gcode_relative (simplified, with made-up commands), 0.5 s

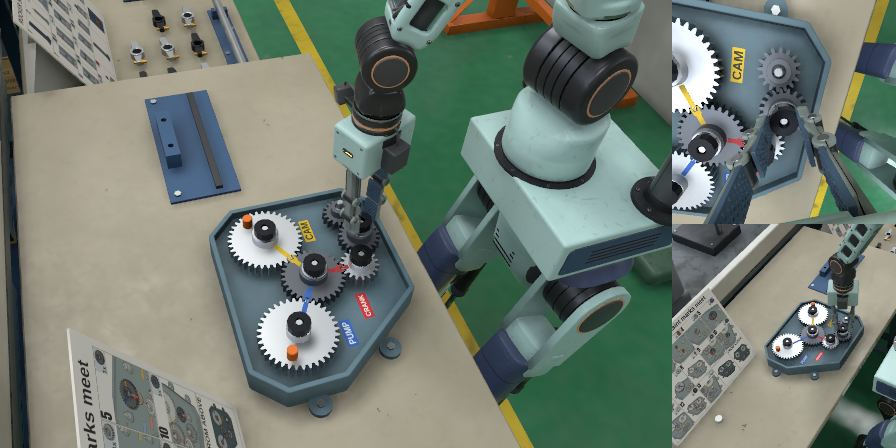R 299 -32 101, 0 0 -100, -91 -41 1, 31. Base. Camera 605 551 828, -27 -60 -75, -94 34 7

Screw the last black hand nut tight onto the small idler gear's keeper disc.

G91 G1 X0.0 Y0.0 Z0.0 A0.0 B0.0 C0.0 S46.0
